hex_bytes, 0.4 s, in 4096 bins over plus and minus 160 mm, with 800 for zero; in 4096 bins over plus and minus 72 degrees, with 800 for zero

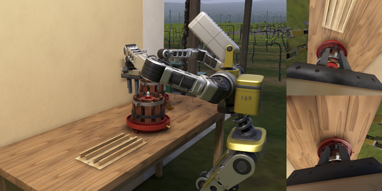R 111 400 1665, -5 99 -13, 93 0 -37, 30. L -51 347 1380, 4 100 7, -84 0 54, 30. Base. Camera 598, 0 26 97, 100 1 0

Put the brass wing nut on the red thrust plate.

CC18149F27BD86058D880B806B46CC7FA87377ABB2800800800
